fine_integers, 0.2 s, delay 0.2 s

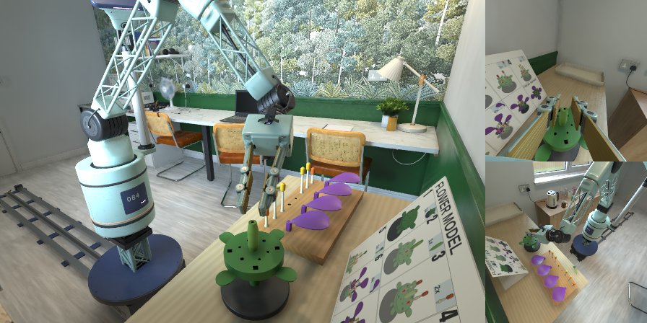R 894 -169 225, 27 -85 -46, -95 -31 0, 29. Camera 1133 -546 493, -53 76 -37, 83 56 -4
89446,-16904,22549,18254,-13294,11147,2941

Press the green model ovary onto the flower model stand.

89509,-16839,22544,18263,-13301,11138,42
